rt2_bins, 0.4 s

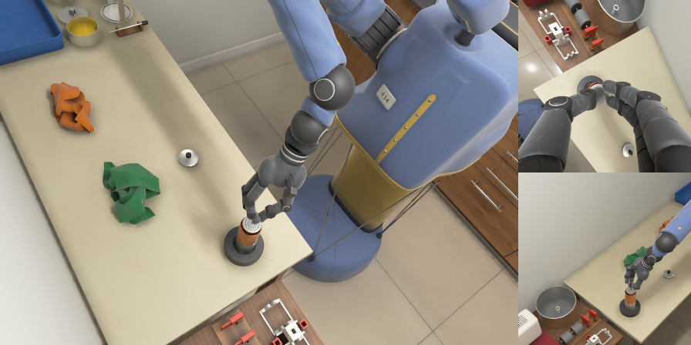R 672 47 238, 40 14 -91, 77 -58 25, 0, tips 0 -12 176, 15 6 176, -15 14 178. Base. Camera 1045 311 1113, -42 -34 -84, -81 57 17

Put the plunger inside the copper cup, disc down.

0 129 129 105 127 128 128 255 128 128 128 128 128 128 128 128 128 128 128 128
